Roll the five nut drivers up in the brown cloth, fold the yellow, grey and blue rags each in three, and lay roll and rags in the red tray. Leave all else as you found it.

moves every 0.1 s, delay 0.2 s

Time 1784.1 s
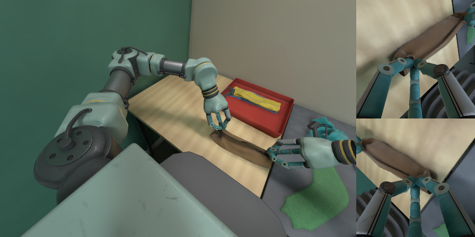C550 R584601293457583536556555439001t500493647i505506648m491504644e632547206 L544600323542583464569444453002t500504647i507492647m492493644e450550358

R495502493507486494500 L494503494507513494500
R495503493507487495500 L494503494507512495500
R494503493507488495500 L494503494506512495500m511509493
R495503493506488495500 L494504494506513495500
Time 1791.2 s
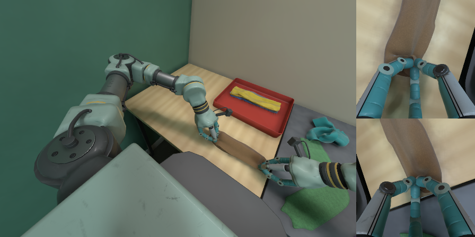C550 R576610283457583536588548495000t500492647i506506648m492504644e632551199 L536611314543583463513454412002t500505648i508492647m492493644e444554358

R500499499i482487487 Lt500485491i483513488
R500499498t500509494i488491491m506497496 Lt500492494i489510492m506506496
Rt500497497i501499496m498502500 Lt500505498i501503497m498501500
R499498498t500489499i510504498m492505502 L498498499t500514499i508498499m492497502
R499498498t500488500i512505499m490506503 Lt500514499i510496500m490495502
Rt500490501i512505501m492505503 Lt500511500m491495502
R499498498t500496500i506503501 Lt500504500i505498501m495498501
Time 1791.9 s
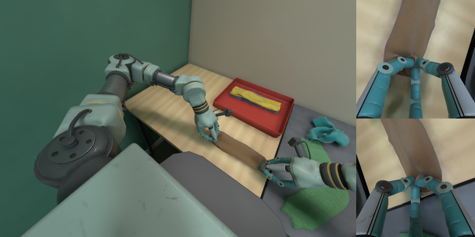C550 R576611283457583536588548495005t500489646i507506645m490506644e632551199 L535611314542583463513454412006t500510646i509494645m490494645e444554358

Ri502501501m499501501 L500498499i501500500m499500500
hold
R499498499i499500500 Lm501500500
L499498499
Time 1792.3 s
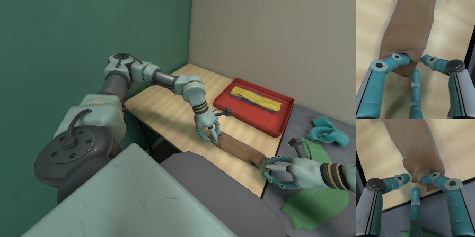C550 R576610282457583536588548495025t500480646i518510647m482510647e632551199 L535611314542583464513454412025t500521646i518490647m482490646e444554358

hold
R500499499
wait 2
R499499499
hold
R500497498 L499498500
R501495498 L498496500
R502493497 L497493501
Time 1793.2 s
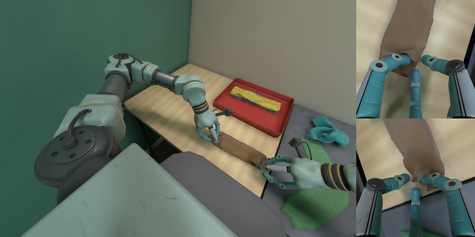C550 R576610282457583536588548495024t500480646i517510647m482510647e632551198 L535611314542583463513454412024t500521646i517490646m483490646e444554358

R503492496 L496492502
R503491496 L495491503
R504490496 L495490503
R504490496 L495490503
